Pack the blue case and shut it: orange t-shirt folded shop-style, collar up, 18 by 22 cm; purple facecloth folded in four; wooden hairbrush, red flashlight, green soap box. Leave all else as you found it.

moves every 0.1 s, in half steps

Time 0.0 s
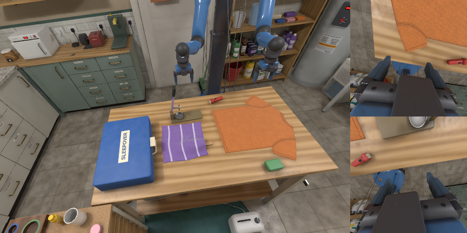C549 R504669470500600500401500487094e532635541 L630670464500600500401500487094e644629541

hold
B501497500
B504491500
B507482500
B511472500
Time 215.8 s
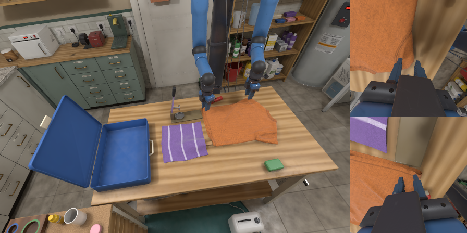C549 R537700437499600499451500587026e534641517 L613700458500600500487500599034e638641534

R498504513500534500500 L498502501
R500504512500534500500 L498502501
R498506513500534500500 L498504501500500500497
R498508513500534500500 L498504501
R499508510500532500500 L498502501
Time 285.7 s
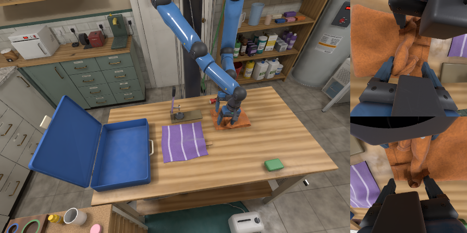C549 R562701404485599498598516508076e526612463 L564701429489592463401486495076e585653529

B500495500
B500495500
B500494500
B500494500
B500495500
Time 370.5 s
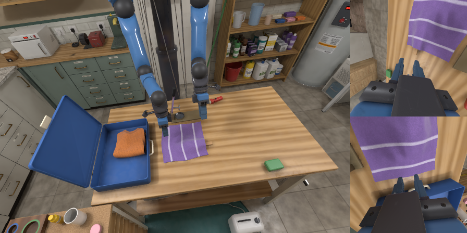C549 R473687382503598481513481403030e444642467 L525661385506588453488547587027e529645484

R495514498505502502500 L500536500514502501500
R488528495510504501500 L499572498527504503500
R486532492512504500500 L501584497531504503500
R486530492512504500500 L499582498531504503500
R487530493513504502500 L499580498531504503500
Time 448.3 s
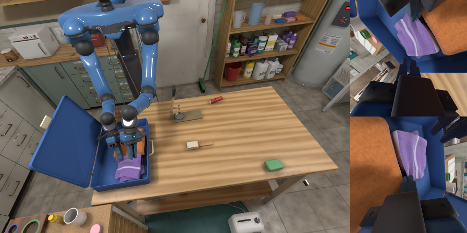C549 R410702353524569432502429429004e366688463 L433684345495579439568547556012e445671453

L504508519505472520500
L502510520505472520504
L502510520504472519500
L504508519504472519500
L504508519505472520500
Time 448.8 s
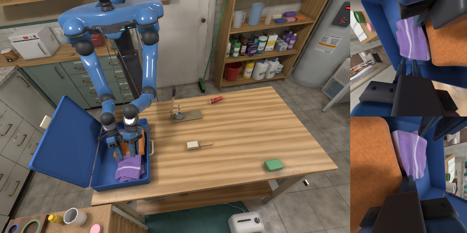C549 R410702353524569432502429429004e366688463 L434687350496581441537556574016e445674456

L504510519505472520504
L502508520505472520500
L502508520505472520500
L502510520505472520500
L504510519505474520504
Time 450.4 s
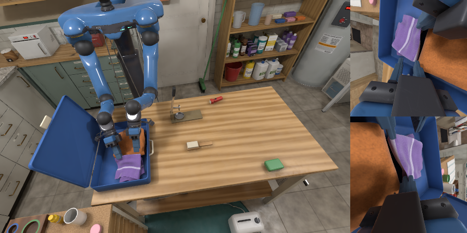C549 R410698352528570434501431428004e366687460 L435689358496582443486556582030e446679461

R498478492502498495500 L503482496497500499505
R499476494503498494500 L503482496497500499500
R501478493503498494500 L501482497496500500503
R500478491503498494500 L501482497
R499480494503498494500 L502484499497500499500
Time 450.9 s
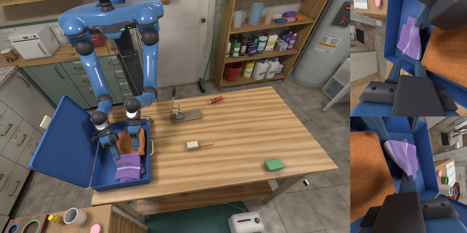C549 R410692350534570437500433426004e365684455 L436683357496580441486558580038e446678459

R498488497 L502488499
L500496500
hold
R501498502
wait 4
L499498503
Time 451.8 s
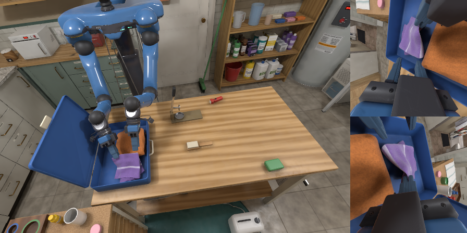C549 R410690349535570438499434425004e365683454 L436682357496580440486559580038e446678459

hold
hold
L500500500
R500496500 L498504501498496501500
R501490497 L493510504496492505500
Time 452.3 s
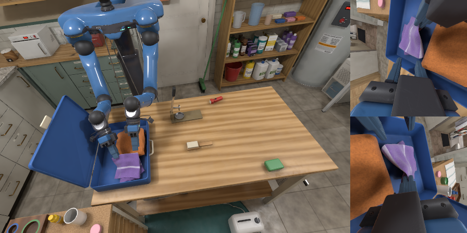C549 R410690349535570438499434425004e365683454 L436683357497579439484560579038e446678460

R500486496 L490516506495488507500
R501486497 L490518506495488507500
R501486497 L490516506494488506500
R501486497503502501500 L491516508494488506500
R501486497 L490518506492488507503
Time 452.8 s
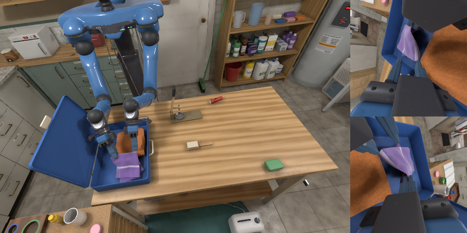C549 R410687348535570438499434425004e366681452 L433687359499576435473562574038e444683465

R501484497500500500500 L490518506492486507500
R501488497 L493512504496490505500
L497506502
hold
hold
L501498502
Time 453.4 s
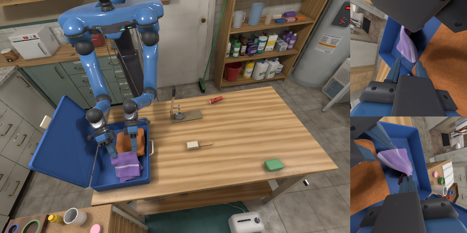C549 R410684347535571438499434425004e366680451 L431690359501574433466563569041e443685468

hold
hold
hold
L491504505500500500497
L483508507
L483510507
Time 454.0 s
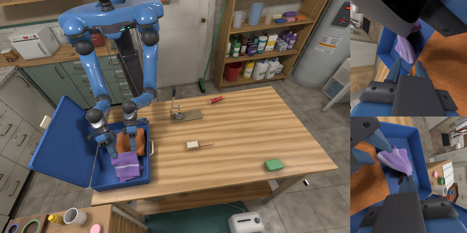C549 R410684347535571438499434425004e366680451 L430691360500574433466563569041e443685469

L489510504
L493510499500500500497
L497512495500500500497
L500514491
L499514487
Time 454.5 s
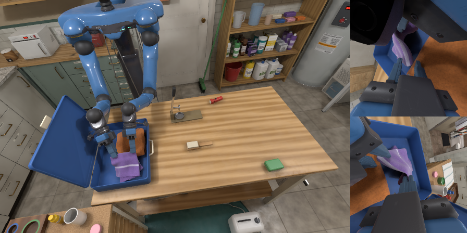C549 R410684347535571438499434425004e366680451 L428695359501574433466563570035e442686469

L499514482
L501514481
L502508487498500501497
L503500496498500501509
hold
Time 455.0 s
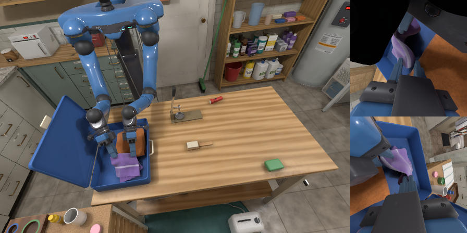C549 R410684347535571438499434425004e366680451 L428697356500574433466563569032e442685468

hold
L498500501
hold
L500500500
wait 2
L500498500500500500490
L500498500500500500490
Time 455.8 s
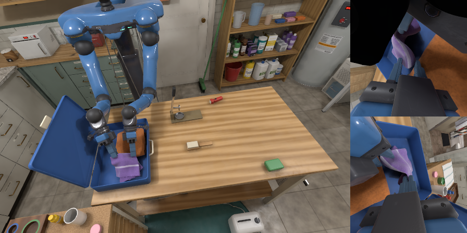C549 R410684347535570438499434425004e366680451 L428697356500574432466563569034e442685468

L500500500500500500490
hold
L500500500500498500490
L498498501500500500490
L498498501500500500490
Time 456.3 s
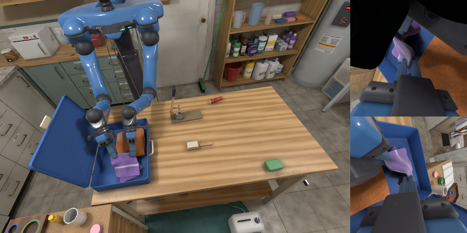C549 R410684347535571438499434425004e366680451 L428697356500574433465563569014e442685468

L501500502500500500493
L501500502500500500493
L500500500500500500493
L500500500
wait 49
L501500502502500499497
hold
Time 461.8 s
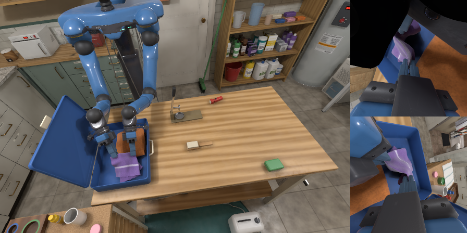C549 R410684347535571438499434425004e366680451 L428697356501574433465563569008e442685468

L500500500500500500500
hold
hold
hold
hold
L501498502500500500497
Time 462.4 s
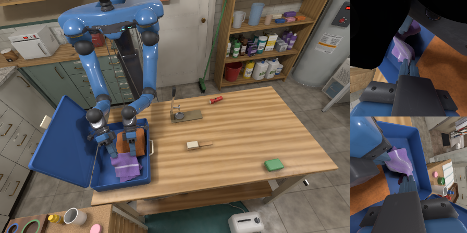C549 R410684347535571438499434425004e366680451 L428697356501574433465563569007e442685468

hold
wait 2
R498498501500500500510
R498498501500500500506
R500498500 L500500500
hold
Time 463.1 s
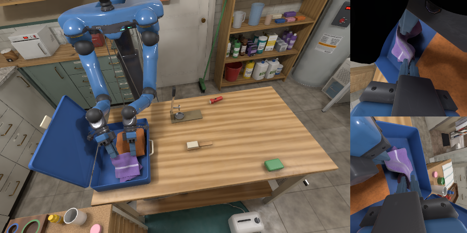C549 R410684347535571438500434425014e366680451 L428697356501574433465563569007e442685468

hold
hold
R500500500500500500510
hold
hold
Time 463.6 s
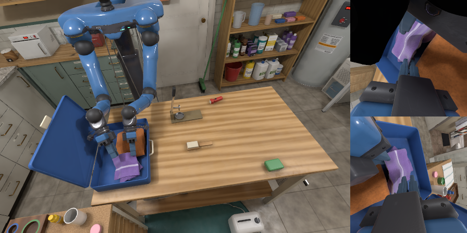C549 R410684347535571438500434425009e366680451 L428697356501574433465563569007e442685468

hold
hold
hold
R498494505
R496486509
R492480514500500500504
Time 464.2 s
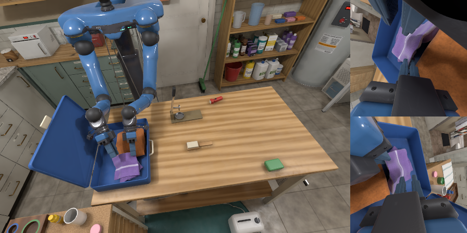C549 R410683348535571438500434425019e366680451 L428697356501574433465563569007e442685468

R487474521
R483476528501502502506
R483486530500502504500
R482496533498502508503
R479498537499504510500
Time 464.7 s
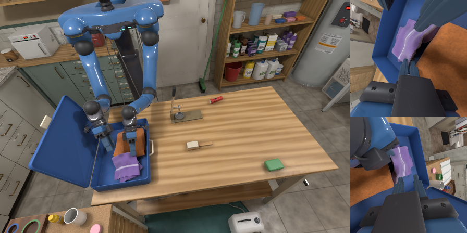C549 R405678356531571437501434425028e365683454 L428697356501574433465563569007e442685468

R479500540499504510500
R476500543499504510500
R481500536499504507500
R491500517
R497500504501500502503
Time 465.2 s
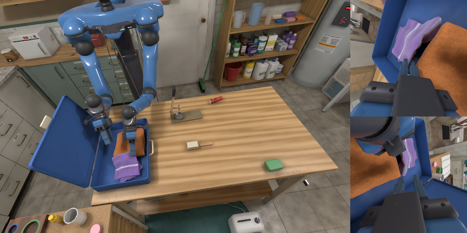C549 R400678365524572436503433426028e364687460 L428697356501574433465563569007e442685468

hold
hold
hold
R500498500
hold
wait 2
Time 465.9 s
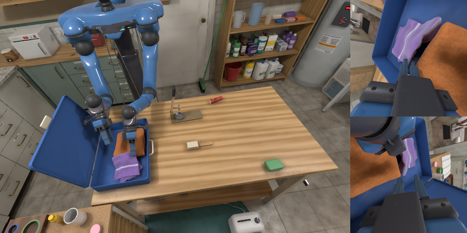C549 R400678365524573436503433425031e364687460 L428697356501574433465563569007e442685468

R500492500e500494500 L500492500e500492500
R500480500e500480500 L498480501e500480500
R500466500e501468502 L498466501e500466500
R499456503e500460500 L501456502e500460500
R499446503e503456496 L501446502e500456496
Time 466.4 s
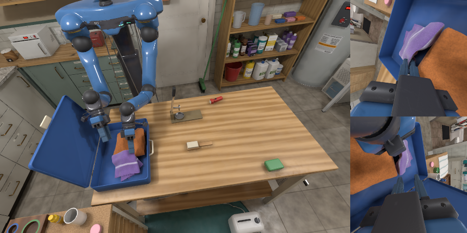C549 R400670365524573436503433425031e365680460 L428689356501574433465563569007e442678468

R500448500e503456496 L501448502e500456496
R500456500e502458499 L500456500e499458498
R500462500e501460502 L500462500e500460500
R500462500e501460502 L500462500e500460500
R500460500e501460502 L498460501e500460500
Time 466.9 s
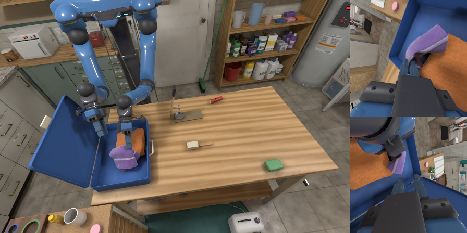C549 R400658365524573436503433425031e365669459 L428677356501574433465563569007e442666467

R501458502e500460500 L498458501e500460500
R501460502e501462502 L501460502e500460500
R500460500e500460500 L501458502e500460500
R500460500e500460500 L500460500e500460500
R500462500e499462503 L500462500e500460500
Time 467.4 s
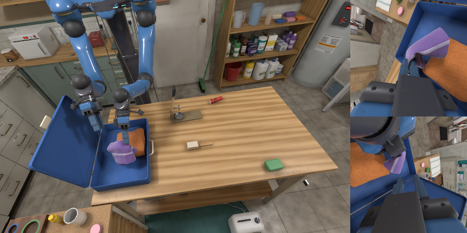C549 R400648365524573436503433425031e365657459 L428667356501574433465563569007e442655467

R498468501e498464505 L500470500e501462502
R498480501e497476506 L500482500e500472504
hold
L501498502
hold
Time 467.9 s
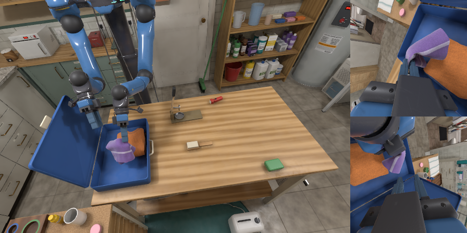C549 R400644365524573436503433425031e364652460 L428662356501574433465563569007e442650468

hold
R501498502
hold
hold
R497510502497500499500 L496494489500506504500
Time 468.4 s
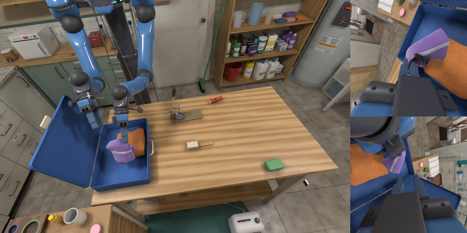C549 R400644365524573436503433426031e364652460 L428662356500574433466563570007e442650468

R491522505 L492488477501512506500
R490528506497502499500 L491486473501514506500
R490526506496502500500 L490488474501514506500
R491526508496500500500 L491488475502514508500
R491526508496500500500 L491486475502516508500
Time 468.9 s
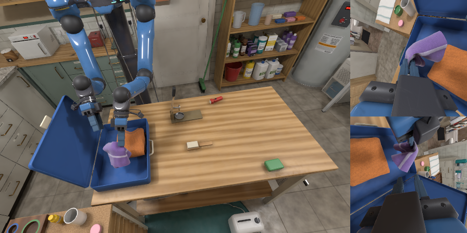C549 R397651366524570433502431428031e362656466 L426659348486575435471560575007e444644461

R492526507 L492486477501516506500
R492526507497500499500 L492486474501514506500
R490526506496500497500 L492488474502514508500
R490524506496500500500 L492488477502514508500
R495514503 L495492487
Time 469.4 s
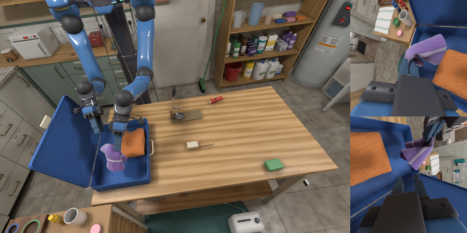C549 R395658368524568431502428430031e359660473 L423656341473574438477557579007e446637454

hold
R501498502 L499498503500502500500
hold
hold
hold
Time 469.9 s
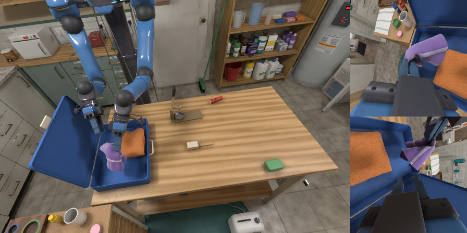C549 R395658368524568431502428430031e359660473 L423656341473574438478557579007e447637453

hold
hold
hold
hold
hold
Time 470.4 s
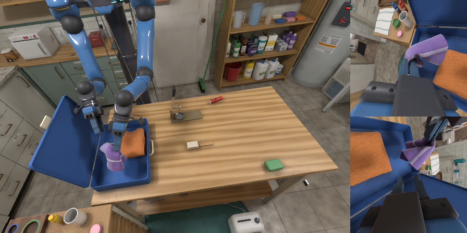C549 R395658368524568431502428430031e359660473 L423656341473574438478557579007e447637453

hold
hold
hold
hold
L500498500
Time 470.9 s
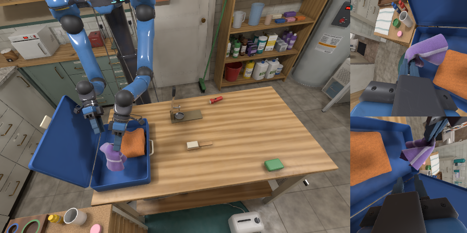C549 R395658368524568431502428430031e359660473 L423656341473574438478557579007e447637453

R500490500e498492501 L500490500e500490500
R500476500e498476501 L501476502e500476500
R500460500e498464501 L501460502e500462500
R499450503e501458497 L501450502e501456497
R499448503e501458497 L498448501e500456496
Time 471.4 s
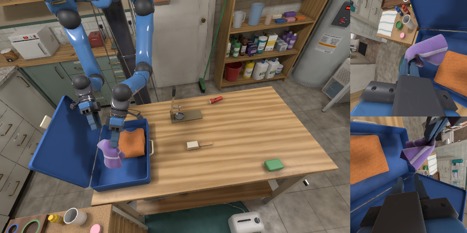C549 R395649368524568431502428430031e359653473 L424646341473574438478557579007e447629453

R500454500e501460497 L498454501e499458498
R500460500e500460500 L500460500e500460500
R500464500e499462503 L500462500e500460500
R500462500e499462503 L501462502e500460500
R501460502e498460501 L499460503e500460500
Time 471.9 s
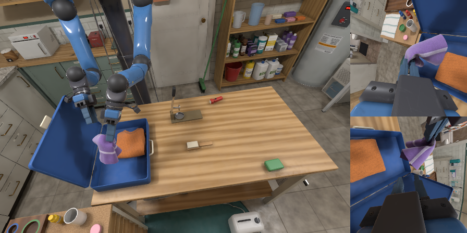C549 R395638368524568431502428430031e359642472 L423635341473574438478557579007e447618453

R501458502e500460500 L501458502e500458500
R499464503e499462503 L500464500e500460500
R498476501e497468506 L500476500e501466502
hold
hold
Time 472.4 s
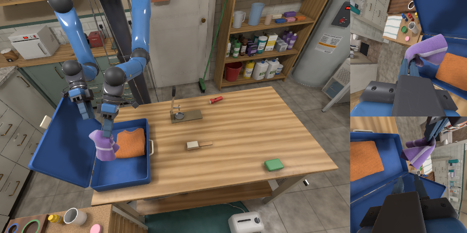C549 R395631368524568431502428430031e358633473 L423629341473574439478557579007e447609453

hold
R502496499
hold
hold
B500501500
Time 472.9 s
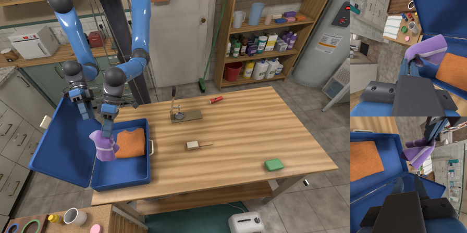C549 R395631368524568431502428430031e359633473 L423629341473574439478557579007e447609453

B500505500
B500510500
B500515500
R505498502500500500500 B500521500
B500526500
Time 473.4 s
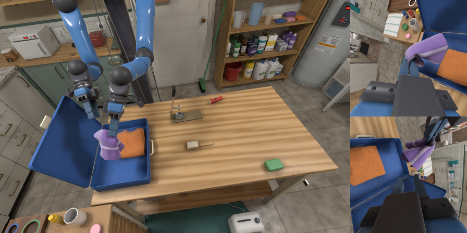C549 R401631369524568431502428430031e365633474 L429629342473574439478557579007e453609454

B501531500
B501535500
B500539500
B500543500
B501547500
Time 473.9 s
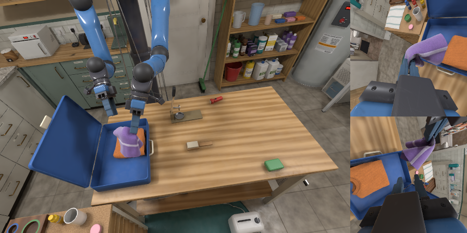C549 R424631371524568431502428430031e385633476 L452629344473574438478557579007e473609456

B501551500
B500555500
R504500500 B500557500
B501559500
B501561499
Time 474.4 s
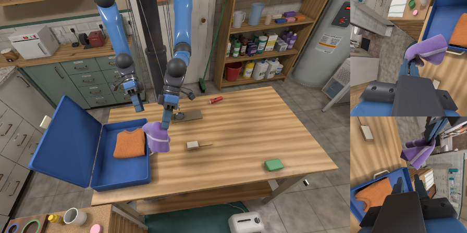C549 R456631375524568431502428430031e416633480 L484628348473574438478557579007e504609460

B501563499
B501564500
B501566500
B501566500
B501566500
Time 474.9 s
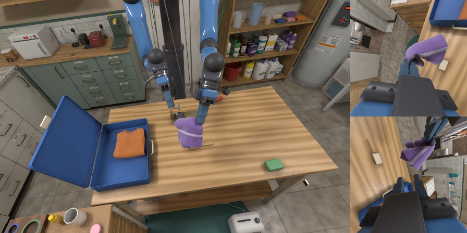C549 R492631379524568431502428430031e452633484 L520629352473574439478557579007e540609464

B500565500
B500564500
B501562500
B501561500
B501559500
